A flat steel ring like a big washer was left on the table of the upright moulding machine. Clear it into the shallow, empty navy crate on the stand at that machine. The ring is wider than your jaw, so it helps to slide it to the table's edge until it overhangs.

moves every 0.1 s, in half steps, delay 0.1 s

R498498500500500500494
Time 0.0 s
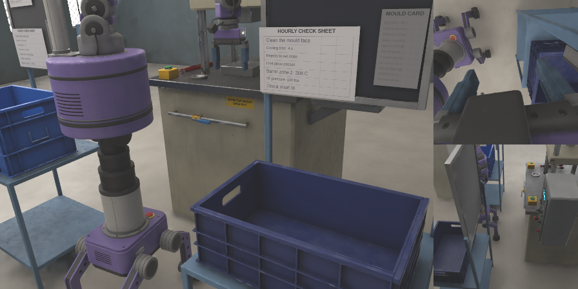C522 R510561565500600500589500454094e469455554

R492500523500494498500
R487502557500484496487
R482504584502476496500
R481506598502472496491
R478506607503470494500
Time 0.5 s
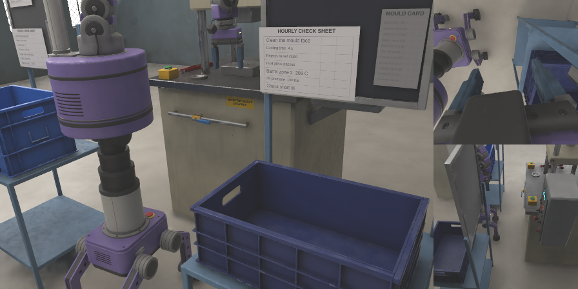C522 R507562582503600500595497469071e471453565

R480506608503468494492
R480506608503470494500
R481506610503470494491
R480504608503468494500
R480504608503468494492
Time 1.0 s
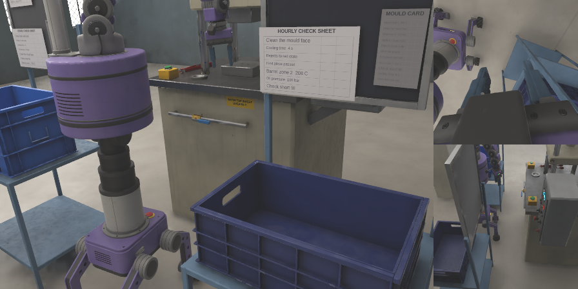C522 R503565609508600502600493495054e474452583

R480504608503470494500
R478506609503470494491
R478506607503468494500
R478506609503468494492
R478506609503470494500
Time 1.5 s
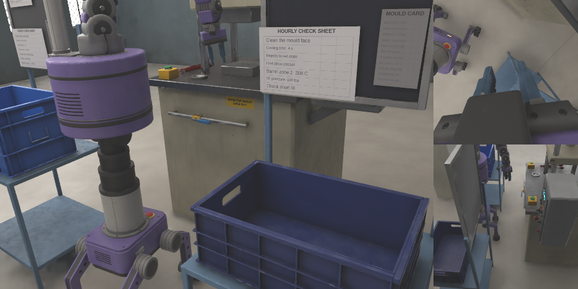C522 R498567641512599507595486527030e474452613

R480508606503470494492
R480508606503470494500
R480506608503470492494
R480508608505472491500
R478512607505474493495
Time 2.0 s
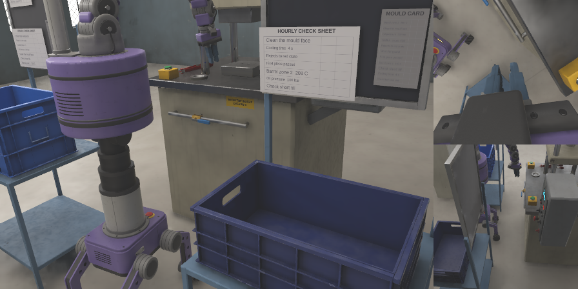C522 R493570671515598512584481551016e471456636

R478514605505474493500
R478512607505474491500
R478514605505476493500
R476518603505478493496
R478518603505480491500
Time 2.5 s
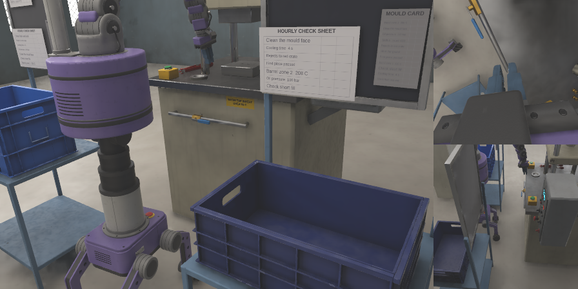C522 R488575696516597518570476567006e467463652

R476520601507480493495
R478522601507480493500
R477524599505480493500
R477522599507482493500
R477526595507484493500
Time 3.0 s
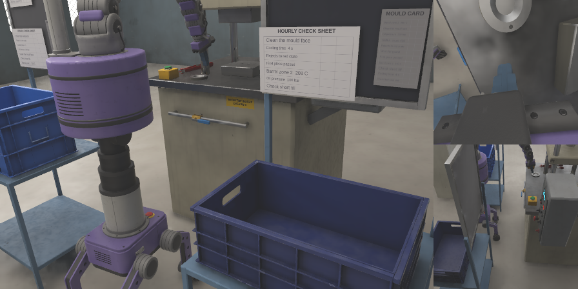C522 R482583727516595526554470578000e457477675

R479526590507486491500
R480526588507488491500
R482522580507488493500
R484520562506490495500
R492510541506494497500
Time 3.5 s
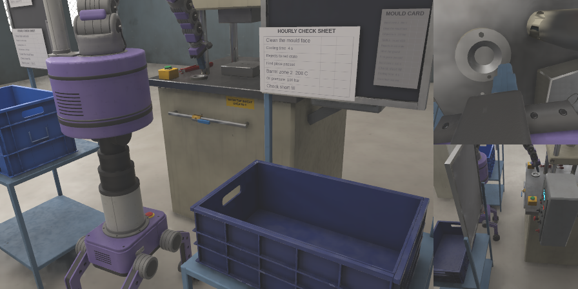C522 R477590747516593531544464583000e447487689

R497502514
hold
R500494498
hold
hold
hold
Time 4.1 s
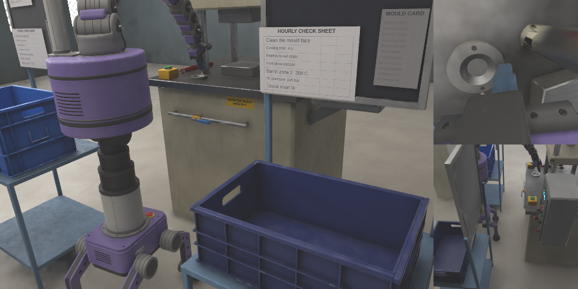C522 R476591751517593534542462583000e445490693

R501494494
hold
hold
hold
hold
R502500498
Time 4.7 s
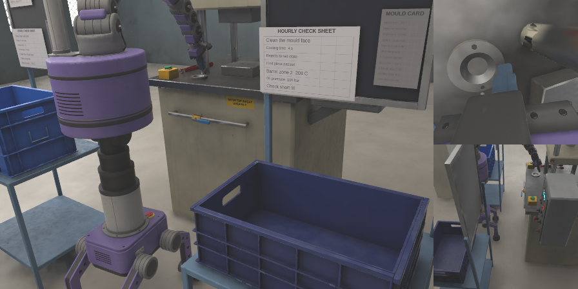C522 R476591751517593534542462583000e445489692

R502504498
R502508500
R502508500
R502506500
R502506500
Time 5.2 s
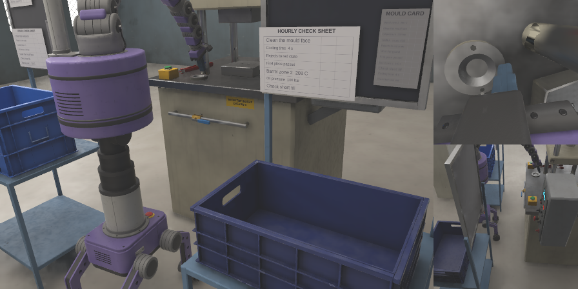C522 R477594751517593533542463583000e445492693

R502506500
R502506498
R502508498
R502508498
R502508498
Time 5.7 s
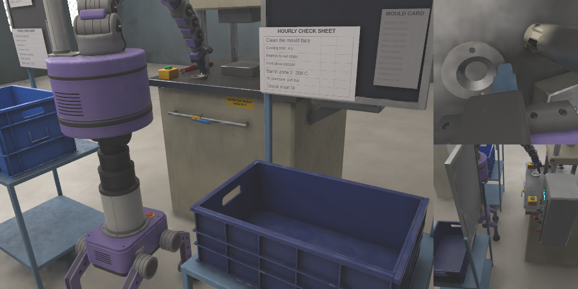C522 R477597752517593534542463583000e445494694

R502508498
R502508498
R502506498
R500496498
hold
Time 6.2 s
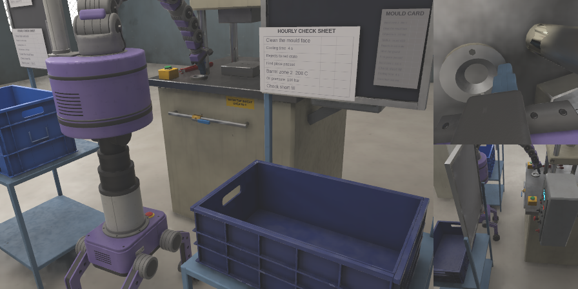C522 R477598752517593534542462583000e445496695

hold
hold
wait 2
R502502498
R502508496
R494508484
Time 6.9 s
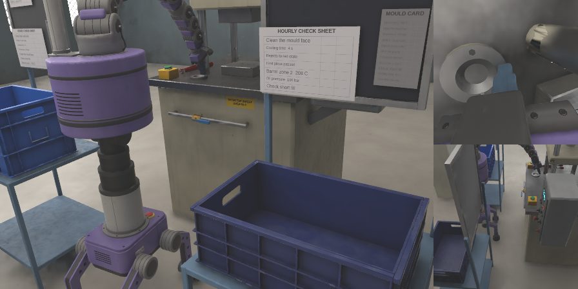C522 R477598752517593534542462582000e445496695

R485508471
R474508460498500500500
R467508453
R465508449
R465508449e492500459
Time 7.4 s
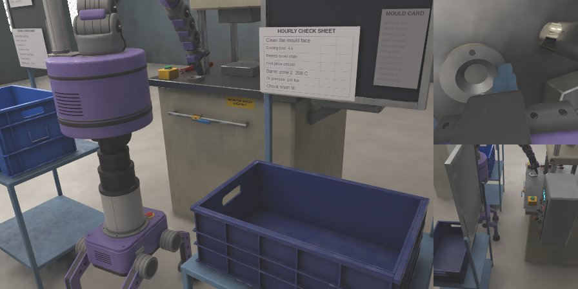C522 R473598745518592534542462582000e445492690

R465508453e488508457
R464508455e490508459
R472508464e495508468
R480508476e500504480
R489502487e504498496
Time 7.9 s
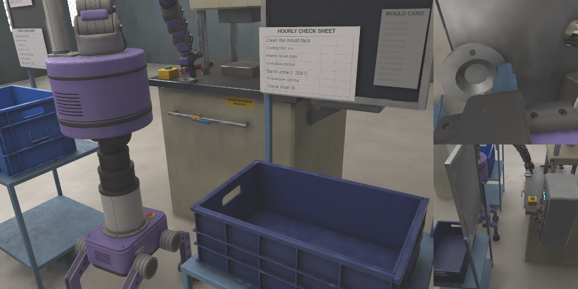C522 R464598733518592534542462582000e444492676

R493492491e506490499
R497472494500500502500e514478495
R500454496e517464488
R500462496
hold
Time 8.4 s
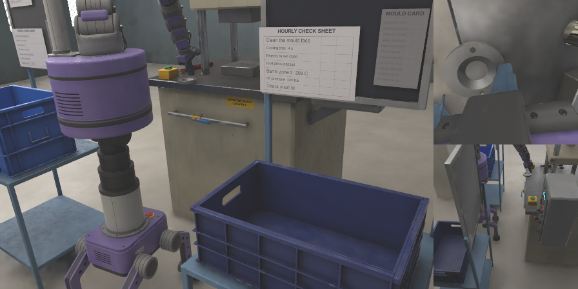C522 R463594732517593533542462582000e446488674

hold
hold
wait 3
R498496498
hold
hold
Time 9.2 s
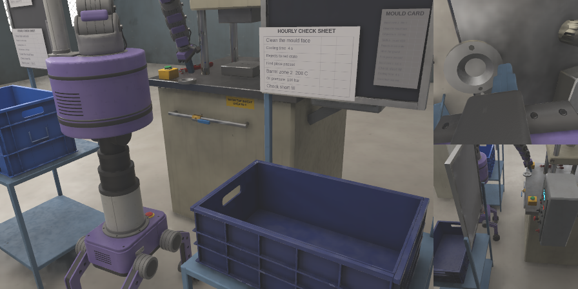C522 R463592732517593534542462583000e446487673

hold
B498498500
B491492500
B482482500
B473473500
B465466500
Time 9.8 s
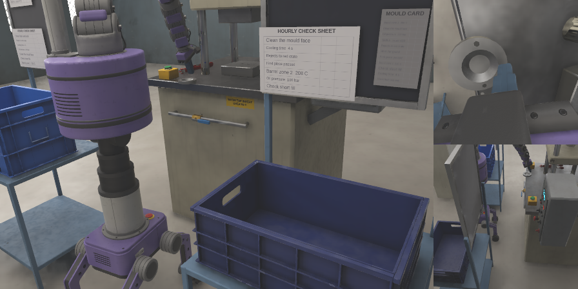C522 R464592726517593533542463583000e450487663

B459460500
B456458500
B455457500
B457459500
B459462500
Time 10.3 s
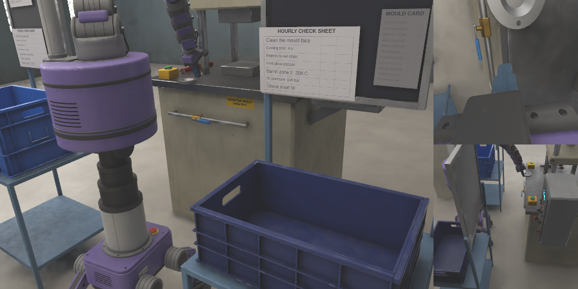C522 R475592694517593534542462582000e459487632

B464467500
B472473500
B481481499
B490491499
hold
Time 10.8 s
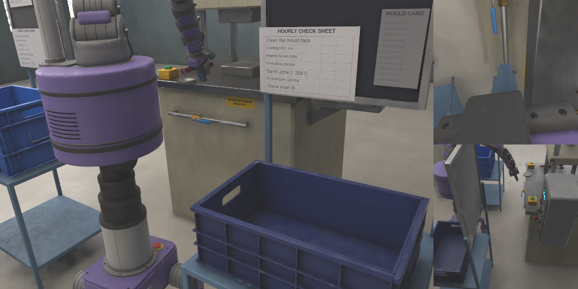C522 R482592673516593534542462582000e463487615

hold
hold
hold
hold
hold
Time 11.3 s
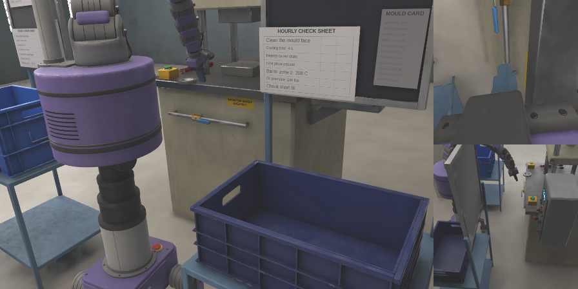C522 R480592674517593533542462582000e464487615

hold
hold
hold
R494498505508492503514
R487500511515484507508e528502499
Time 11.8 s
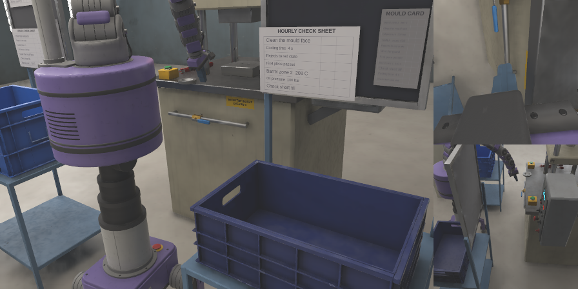C522 R481592674517593534542462582000e464487615

R487502509515484507500e530498503
R491500507513486505500
R490496505513488505500
R491494509513488505500
R491498507515490505504
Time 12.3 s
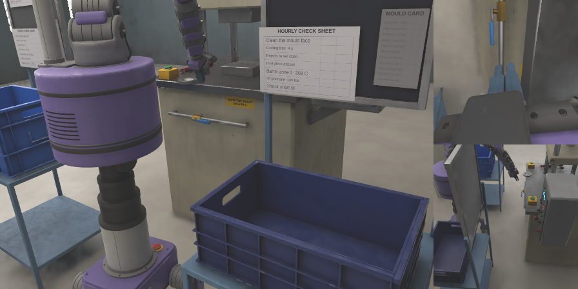C522 R478593678507588547533454582006e470486616

R483506510521488508500
R470504521529486509505
R466508525535488511500
R469504531539492508505
R471502533539498504500
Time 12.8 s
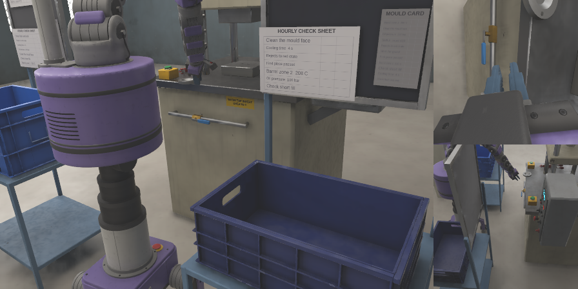C522 R472595685496574567528437572019e475496614

R471504533538502500504
R469506533538506496500e475568508
R471504533538510494505e466566521
R475504533537514490500e455566532
R475504531535516487504
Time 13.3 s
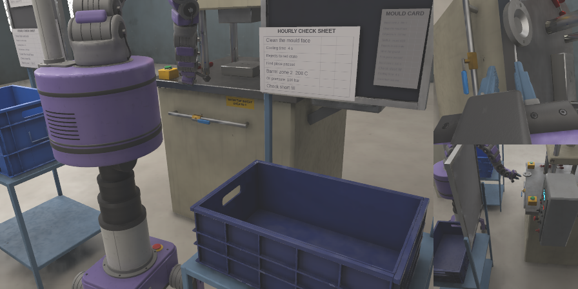C522 R464597694501548587529416546029e467513617

R475506529531516485500
R475506529530518481504
R476504526530518479500
R478504524528518477503
R480504524524520476500
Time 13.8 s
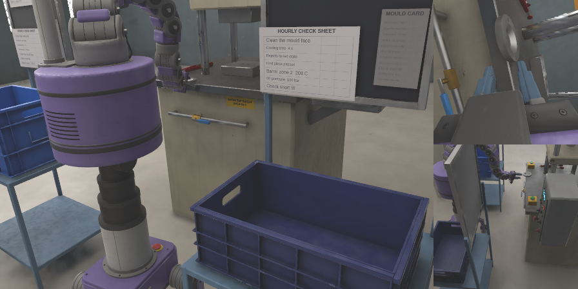C522 R458599703520521596519403517040e443531628

R478502522522518474500
R480500518518516476500
R483496514514514483500
R490498505509508491500
R498496500504504498503
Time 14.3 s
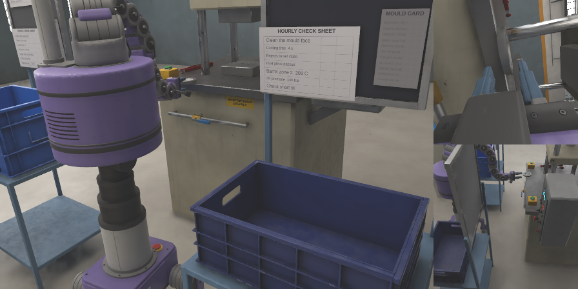C522 R453600709534501594500400501040e419545635

hold
hold
R500496498
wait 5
R504496498
hold
